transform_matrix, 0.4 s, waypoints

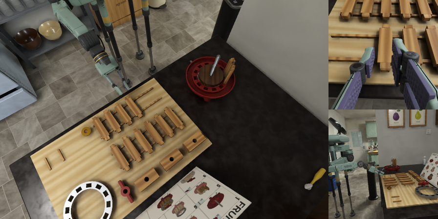R 676 -291 851, 86 10 -50, 12 -99 0, 25. Base. Camera 1126 -356 1551, -34 22 -91, 53 85 0
matrix: 0.500 0.119 0.858 0.676 0.062 -0.993 0.101 -0.291 0.864 0.002 -0.504 0.851; gripper: 0.025
base: 0.000 0.000 0.000

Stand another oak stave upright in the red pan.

matrix: 0.503 0.111 0.857 0.676 0.057 -0.994 0.095 -0.293 0.862 0.001 -0.507 0.836
